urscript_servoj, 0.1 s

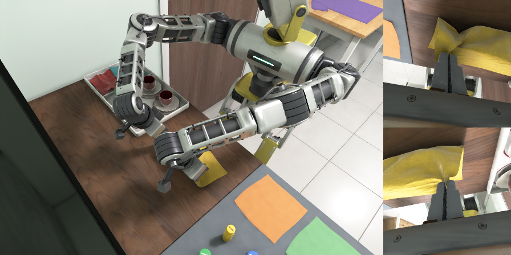R joints 103 25 -111 71 129 -98 51, 446 -139 107, -48 8 -88, -17 -99 0, 2. L joints 105 -9 -133 38 148 -103 26, 476 28 107, -48 8 -88, -16 -99 -1, 2. Torso joints 306. Base. Camera 813 236 750, -53 -38 -76, -63 78 5
servoj([1.8041, 0.4429, -1.9460, 1.2421, 2.2571, -1.7031, 0.8893]) # right
rq_move(250) # right
servoj([1.8313, -0.1523, -2.3298, 0.6691, 2.5893, -1.7964, 0.4565]) # left
rq_move(251) # left
set_torso([0.306])
set_base([0.000, 0.000, 0.0000])

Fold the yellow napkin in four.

servoj([1.8451, 0.5079, -1.9574, 1.4330, 2.2095, -1.5851, 0.9991]) # right
rq_move(245) # right
servoj([1.9135, -0.0315, -2.2487, 0.9723, 2.4943, -1.6222, 0.5511]) # left
rq_move(246) # left
set_base([0.000, 0.000, -0.0001])
